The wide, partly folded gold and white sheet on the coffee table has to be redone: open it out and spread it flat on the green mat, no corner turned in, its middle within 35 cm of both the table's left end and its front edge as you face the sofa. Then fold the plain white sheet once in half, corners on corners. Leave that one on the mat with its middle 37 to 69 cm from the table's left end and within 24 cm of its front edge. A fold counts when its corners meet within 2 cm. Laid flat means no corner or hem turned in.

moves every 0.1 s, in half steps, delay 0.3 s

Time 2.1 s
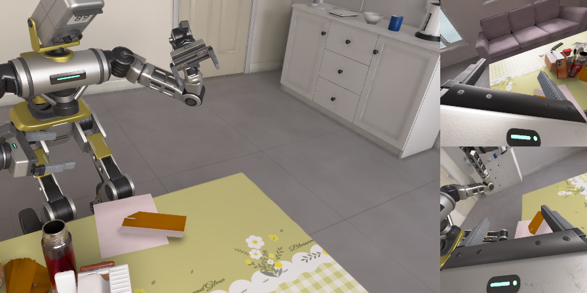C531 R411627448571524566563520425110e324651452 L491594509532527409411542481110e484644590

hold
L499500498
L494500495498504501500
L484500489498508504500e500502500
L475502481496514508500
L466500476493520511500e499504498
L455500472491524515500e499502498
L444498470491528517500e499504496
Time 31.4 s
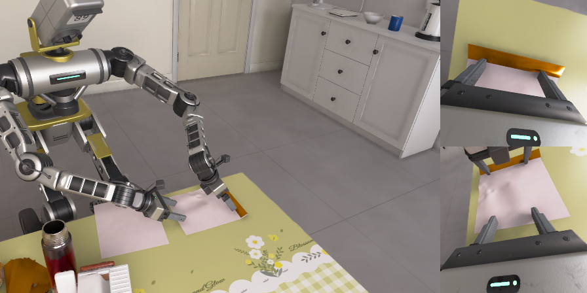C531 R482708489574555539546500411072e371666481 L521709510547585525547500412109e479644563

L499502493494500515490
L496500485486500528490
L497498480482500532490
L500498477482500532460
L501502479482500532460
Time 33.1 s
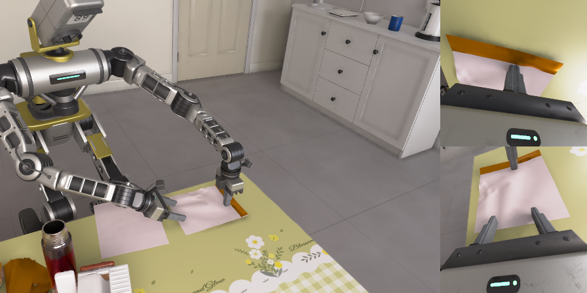C531 R482708489574555539546500411072e371666481 L522710503500600500547500412000e478642559

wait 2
L502502503509500485500
L504500502515500473500
L504500502518500468500
L504500502517500466500
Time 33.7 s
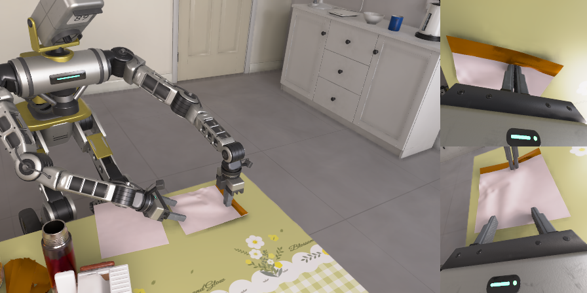C531 R482708489574555539546500411072e371666481 L523710504501600501547500412004e478642559

L504500502517500466500e499498496
L504500505518500468500
L505500504518500468500
L504500502518500471500
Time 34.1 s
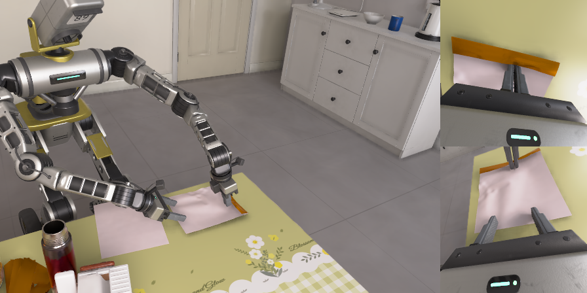C531 R482708489574555539546500411072e371666481 L523710504525596513547500412004e479643560

L504502502511500481500
hold
hold
hold
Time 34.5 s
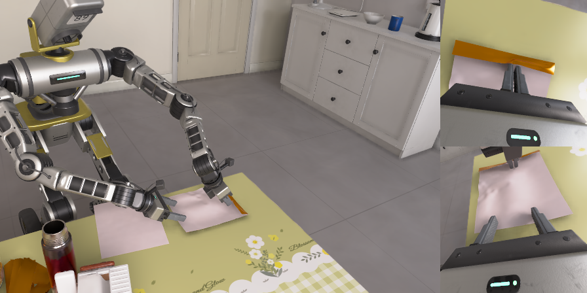C531 R482708489574555539546500411072e371666481 L524709504546585525547500412004e477643557

hold
L504500502
L508496504
L510494503
L508494504
L508498504498500504500
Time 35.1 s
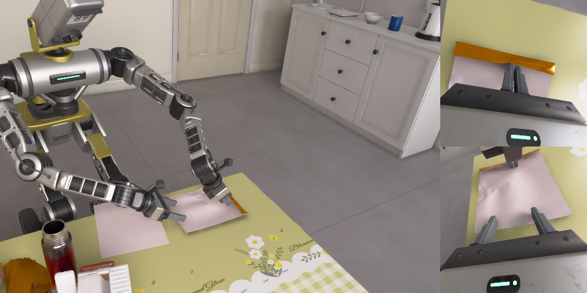C531 R482708489574555539546500411072e371666481 L524709505547585525547500412004e477643557

L506500505496500508518
L500506503491500515500
L493512501489500519540
L491512505494500515540
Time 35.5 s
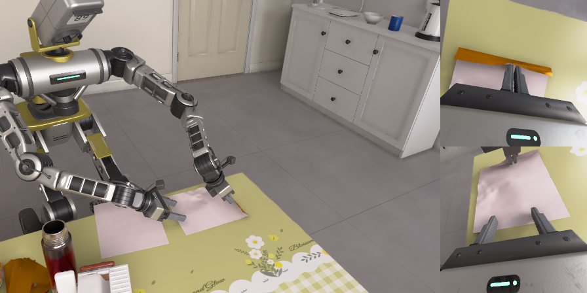C531 R482708489574555539546500411072e371666481 L526708506546585525547500412004e478642558

L493508511499500506540
L494506515502500499540
L494504515502500496519
L496502511505500491500
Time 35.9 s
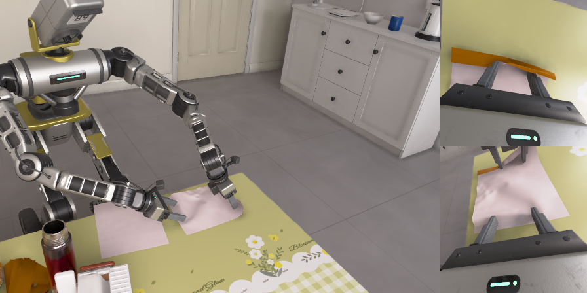C531 R482708489574555539546500411072e371666481 L525709506536591519547500412062e479642561

L499500506507500487500
hold
hold
L501502502
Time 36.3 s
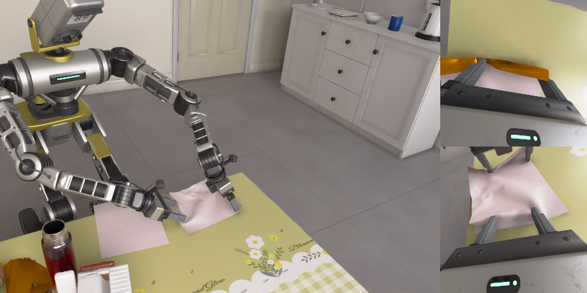C531 R482708489574555539546500411072e371666481 L524709509539589521547500412110e480643564

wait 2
L505504496502502499500
L508504494502504499500
L512504486500508500500
L516504482500510500500
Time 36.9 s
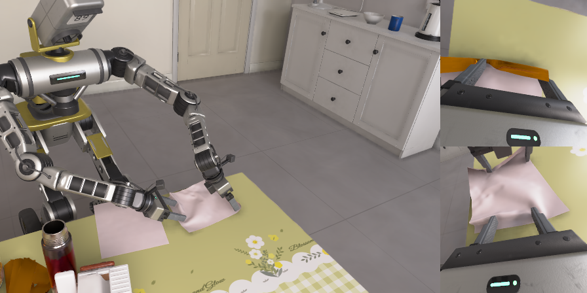C531 R482708489574555539546500411072e371666481 L524709509542588523547500412110e480643564

L515502481500510500500
L514502482500510500500
L512502486500506500500
L509502488
